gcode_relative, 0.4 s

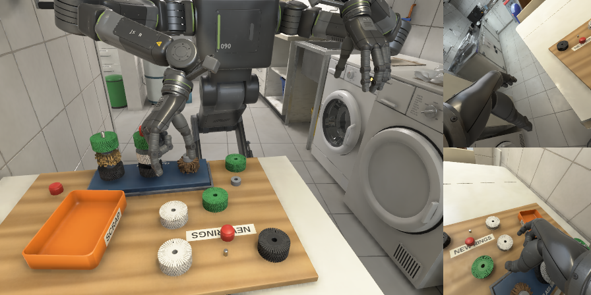R 564 -252 130, 28 19 -94, 57 -82 0, 47, tips 15 4 125, 15 89 125, 7 44 69, -10 40 61, -22 40 55. L 481 184 259, 0 0 -100, -100 0 0, 96, tips 15 12 123, 21 -106 124, 4 -106 125, -13 -107 122, -28 -104 102. Base. Camera 1025 -252 421, -85 18 -49, 20 98 1

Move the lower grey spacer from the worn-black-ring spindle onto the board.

T1 G91 G1 X-77.1 Y23.1 Z49.2 A0.0 B0.0 C0.0 S47.9
T1 M100 (middle) 0.0 -0.6 2.6
T1 M100 (ring) 0.1 -0.3 2.4
